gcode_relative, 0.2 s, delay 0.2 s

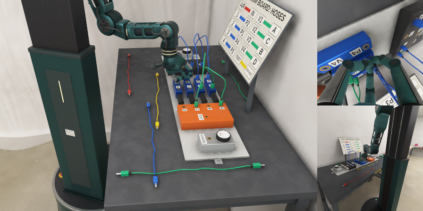R 113 -444 63, 52 -35 -78, 74 -28 61, 1, tips 0 0 145, 12 7 151, -11 6 152. Base. Camera -1002 -705 647, 79 28 -54, 33 -95 0

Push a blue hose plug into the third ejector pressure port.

G91 G1 X-0.3 Y-0.5 Z2.9 A0.0 B0.0 C0.0 S2.4
